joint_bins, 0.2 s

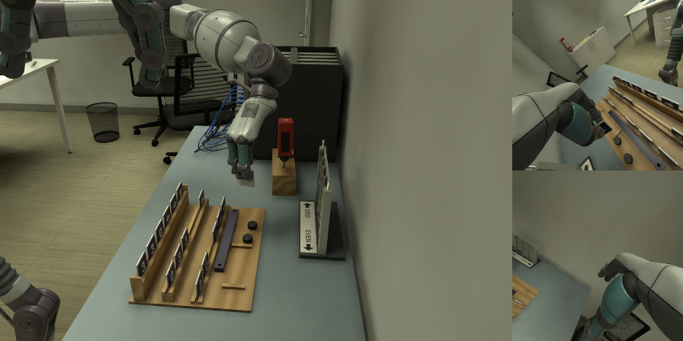R joints 16 124 23 119 102 -58 45, 605 -339 1340, 0 0 -100, 100 0 0, 119, tips 21 -14 152, 30 130 154, 6 130 155. L joints 111 43 -100 89 125 -63 -73, 710 119 982, 1 -1 -100, 28 96 -1, 0, tips 22 -49 153, 30 -69 154, 6 -69 155. Torso joints 488. Base. Camera 808 -720 1433, -7 88 -47, 100 8 0

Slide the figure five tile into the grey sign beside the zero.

128 128 128 128 128 128 128 255 128 128 128 128 128 128 128 128 128 133 130 125 129 124 143 153 0 128 128 128 128 128 128 128 128 128 128 128 128 128
